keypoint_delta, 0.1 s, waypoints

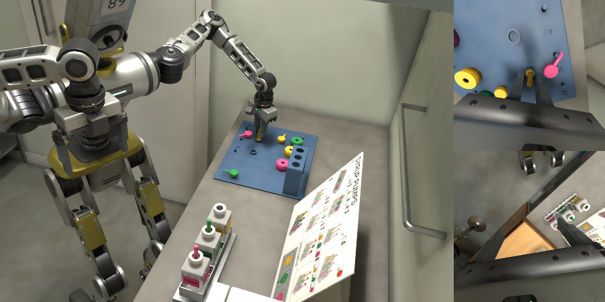R -237 516 650, 0 100 0, 75 0 67, 110. L 168 869 1279, 0 100 0, -60 0 80, 24. Base. Camera 920, 3 60 80, 100 -5 0

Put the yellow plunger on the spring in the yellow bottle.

R500500500 L500499500509500487490500512 B500500500
